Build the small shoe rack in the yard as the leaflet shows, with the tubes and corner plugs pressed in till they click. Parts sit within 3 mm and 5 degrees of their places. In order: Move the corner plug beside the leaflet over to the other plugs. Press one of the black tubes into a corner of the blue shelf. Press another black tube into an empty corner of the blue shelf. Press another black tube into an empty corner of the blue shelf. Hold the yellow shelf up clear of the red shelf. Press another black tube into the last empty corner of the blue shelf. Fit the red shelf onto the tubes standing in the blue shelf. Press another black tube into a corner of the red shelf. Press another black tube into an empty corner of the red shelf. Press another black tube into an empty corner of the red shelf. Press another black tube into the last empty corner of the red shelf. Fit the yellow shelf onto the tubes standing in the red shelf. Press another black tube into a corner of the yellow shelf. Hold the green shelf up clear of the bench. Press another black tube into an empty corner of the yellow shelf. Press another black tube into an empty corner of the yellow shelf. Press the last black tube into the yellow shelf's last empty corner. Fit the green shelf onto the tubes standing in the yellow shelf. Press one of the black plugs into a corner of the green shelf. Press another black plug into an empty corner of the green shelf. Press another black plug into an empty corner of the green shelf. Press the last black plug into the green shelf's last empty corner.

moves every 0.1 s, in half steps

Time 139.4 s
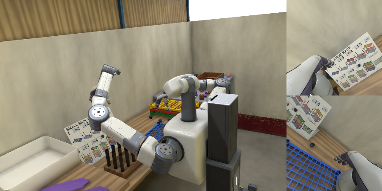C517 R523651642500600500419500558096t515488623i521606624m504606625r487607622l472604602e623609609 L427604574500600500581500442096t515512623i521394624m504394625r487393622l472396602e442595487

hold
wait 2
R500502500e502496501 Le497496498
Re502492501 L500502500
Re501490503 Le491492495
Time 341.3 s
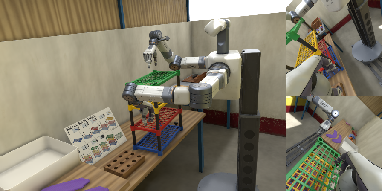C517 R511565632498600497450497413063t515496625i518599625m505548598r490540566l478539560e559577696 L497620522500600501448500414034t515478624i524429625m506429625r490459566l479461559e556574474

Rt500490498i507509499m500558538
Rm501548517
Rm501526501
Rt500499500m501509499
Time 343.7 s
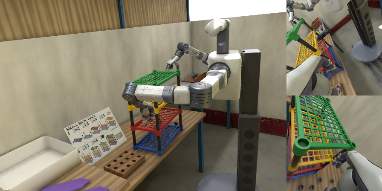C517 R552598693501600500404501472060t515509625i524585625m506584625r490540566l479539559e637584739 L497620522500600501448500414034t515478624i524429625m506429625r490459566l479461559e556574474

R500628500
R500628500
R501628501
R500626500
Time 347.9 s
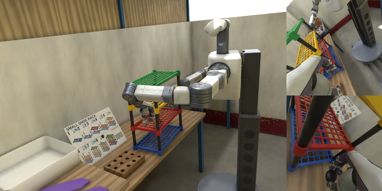C517 R551668693500600501404500472025t515525625i524566626m506565625r490540562l479540556e646601734 L497620522500600500448500414034t515478624i524429625m506429625r490459566l479461559e556574474

R500374500m500492497r500500497l500500498
R500374500r500500497l500500498
R499374499l500500498
R499376499r500501497l500501498
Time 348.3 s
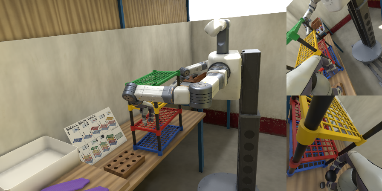C517 R551647693500600501404500472025t515525625i524566626m506565625r490540559l479540553e648589737 L497620522500600500448500414034t515478624i524429625m506429625r490459566l479461559e556574474

R500376500
R500374500
R500374500r500501498l500501499
R499374501
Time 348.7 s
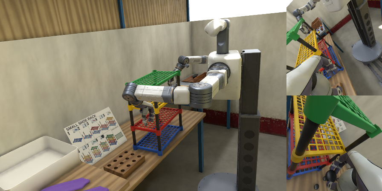C517 R552619693500600501404500472025t515525625i524566626m506565625r490541557l478541552e647584738 L497620522500600500448500414034t515478624i524429625m506429625r490459566l479461559e556574474

R499376501
R499376499r499502499l500501499
R499376496
R496376490e411500502
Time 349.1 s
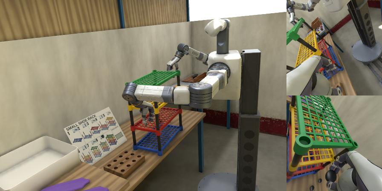C517 R551595692500600500404500472025t515525625i524566626m506565625r490543556l478542551e638585739 L497620522500600500448500414034t515478624i524429625m506429625r490459566l479461559e556574474

R488382473500496500500
R480388453500492500500
R472408427500490500500
R465428409500488500500
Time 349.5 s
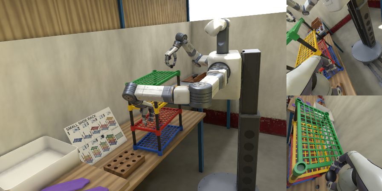C517 R548575682500600500406500467025t515525625i524566626m506565625r490543556l478542551e614583737 L497620522500600500448500414034t515478624i524429625m506429625r490459566l479461559e556574474

R460460394500488500500e388452466
R458484386500488500500e401458462
R456500384500490500500e404468454
R456504381499488499500
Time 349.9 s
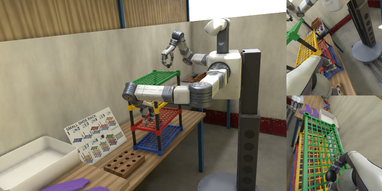C517 R539571660500600501408500460025t515525625i524566626m506565625r490543556l478542551e593575729 L497620522500600500448500414034t515478624i524429625m506429625r490459566l479461559e556573474

R455506380500488500500
R455506380499488501500
R456504381499490501500
R458504383499490501500
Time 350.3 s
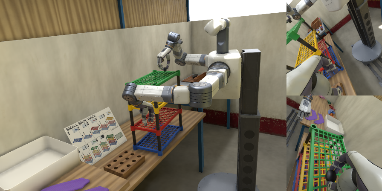C517 R531572637501600500412501453025t515525625i524566626m506565625r490543556l478542551e574572716 L497620522500600500448500414034t515478624i524429625m506429625r490459566l479461559e556573474

R458504383499488501500
R456504381499488501500
R456504381500488500500
R456504381500490500500
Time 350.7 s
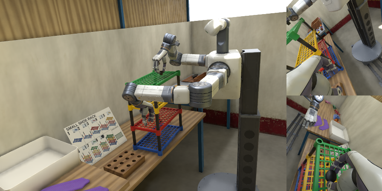C517 R522573614501600501416501446025t515525625i524566626m506565625r490543556l478542551e560568699 L497620522500600500448500414034t515478624i524429625m506429625r490459566l479461559e556573474

R456504381499488501500
R458504383499488501500
R458506386499488501500e470476407
R459504390499490501500e481456416
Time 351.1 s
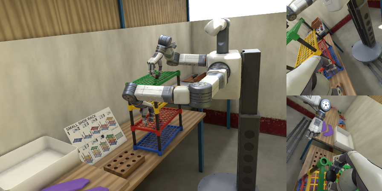C517 R514574591501600501420501440025t515525625i524566626m506565625r490543556l478542551e552565680 L497620522500600500448500414034t515478624i524429625m506429625r490459566l479461559e556573474

R467504410499492501500e490452435
R475500436499494501500e498454458
R485500467t503518496m499493498
hold
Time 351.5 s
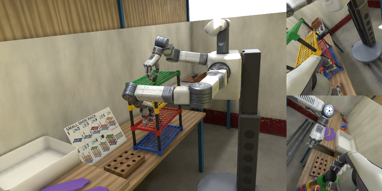C517 R510575580501600501422501437025t515525625i524566626m506564625r490543556l478542551e551557669 L497620522500600501448500414034t515478624i524429625m506429625r490459566l479461559e556574474

hold
hold
hold
R500508500e501496504
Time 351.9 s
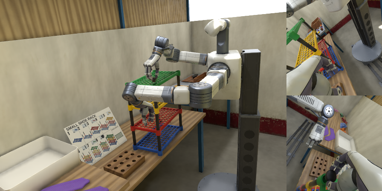C517 R510575580500600500422500437025t516525625i524566626m505564625r490543556l478542551e551557669 L497620522500600501448500414034t515478624i524429625m506429625r490459566l479461559e556574474

R498516504e504494513
R498522504e504494513
R500522503e503494509
R500524500e503496509
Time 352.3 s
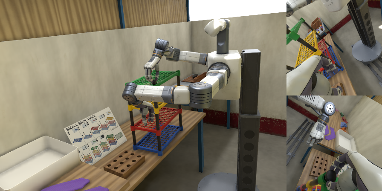C517 R509579581500600500422500437025t516525625i524566626m505564625r490543556l478542551e552556671 L497620522500600500448500414034t515478624i524429625m506429625r490459566l479461559e556574474

R500526500e504496513
R500520500t501517495
hold
hold
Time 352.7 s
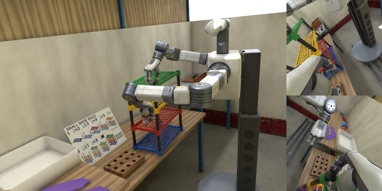C517 R509582581500600500422500437025t516525625i524566626m505564625r490543556l478542551e552555673 L497620522500600501448500414034t515478624i524429625m506429625r490459566l479461559e556574474

hold
R500504500t501513497i499491498m500495498
R500506500t500504499i500497499m500498499e504488504
Rt500499500i500501500m500501500
Rt500497500i500504500m500503500
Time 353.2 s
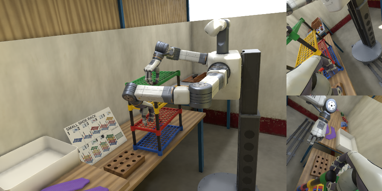C517 R509582581500600500422500437027t515523625i524566626m505565625r490543556l478542551e552554673 L497620522500600500448500414034t515478624i524429625m506429625r490459566l479461559e556574474

R500490500t500496500i500506500m500505500e504484502
R501476501t500492500i499510500m500512500r500498504l500498503e506474497
R507470504t500496500i500507500m501509500r500499504l501497505
R517478509r500498507l500499503
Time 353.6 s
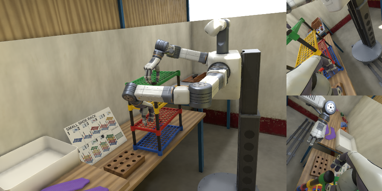C517 R510579581500600500422500437043t515517625i524575626m506575625r490542559l478540553e553550673 L497620522500600501448500414034t515478624i524429625m506429625r490459566l479461559e556574474

R525490518t500501500m501501500r500500504l501499505
R529502525i500499500r500500504
R524512519r500500502l501499504
R511520509r500500502
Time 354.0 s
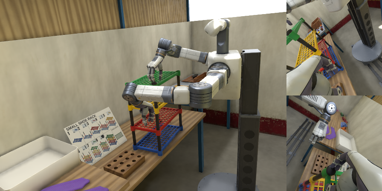C517 R515579585500600500422500437043t515518625i524575626m507576625r490541564l479539558e555550678 L497620522500600501448500414034t515478624i524429625m506429625r490459566l479461559e556574474

R500532500503500497500
R499548499506500494500r500499501l500500501
R499556499r500499501
R499562501507500490500i500501500
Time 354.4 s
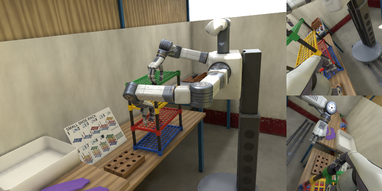C517 R515580584498600499422498437041t515518625i524574625m506574624r490541565l479539560e554551679 L498620522499600501448500414034t515478624i524429625m506429625r490459566l479461559e556574474

R496554504
R496540504510500490500m500502502
R497518503507500493500i500502502m500502503
R499498501506498494500e503486494
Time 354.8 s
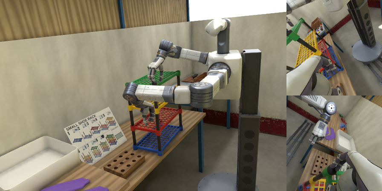C517 R515580584498600498422498437041t515518625i524574624m506574624r490540566l478539560e554552679 L498620522500600500448500414034t515478624i524429625m506429625r490459566l479461559e556574474

R490488496504498496500i500503502m500503503
R482486487
R474494478i500499500m500501500
R475506477m500499499
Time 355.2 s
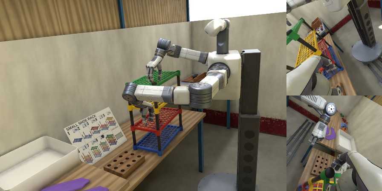C517 R513578583500600500423500436044t515518625i524577626m506577627r490540566l478539560e554550675 L497620522500600500448500414034t515478624i524429625m506429625r490459566l479461559e556574474

R482524484
R492532494m500499499
R497524500
hold
